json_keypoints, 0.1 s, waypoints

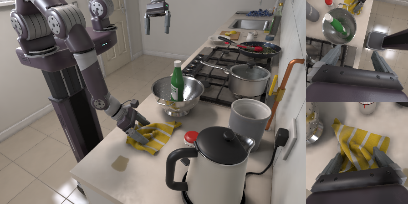R 488 -138 22, 60 31 -74, 45 -89 -1, 94. L 369 207 332, 13 -39 -91, -99 -4 -13, 94. Camera 824 -604 553, -44 71 -56, 87 49 -6
{"right": {"points": [416.8, -175.1, 110.7, 462.6, -87.2, 22.2, 514.4, -188.8, 21.5]}, "left": {"points": [353.6, 254.4, 441.6, 313.0, 205.2, 325.0, 426.0, 209.7, 339.6]}}

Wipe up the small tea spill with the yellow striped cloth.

{"right": {"points": [417.9, -173.9, 110.1, 464.7, -91.1, 20.3, 512.5, -183.5, 20.4]}, "left": {"points": [353.7, 254.4, 441.7, 313.1, 205.3, 325.1, 426.1, 209.7, 339.6]}}
